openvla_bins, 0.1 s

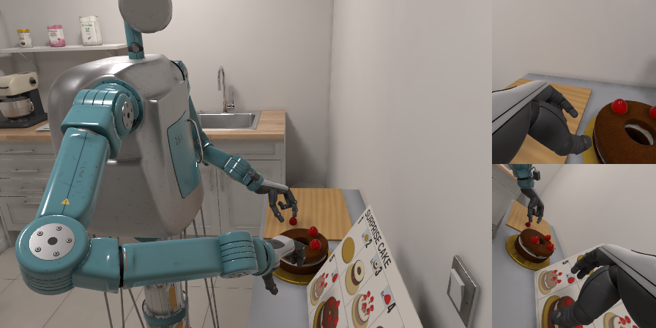R 85 240 828, 26 77 58, 60 -60 53, 68, tips 15 5 124, 21 89 125, 4 89 125. L 134 166 1226, 35 93 -14, -82 24 -51, 23, tips 15 -20 124, 15 -73 125, 6 -43 74. Base. Camera 716, -4 -93 -37

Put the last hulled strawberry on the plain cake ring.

128 128 128 128 128 128 182 128 128 128 128 128 128 128 128 128 129 126 146 128 125 127 60 128 128 128 128 128 128 128 128 128 128 128 128
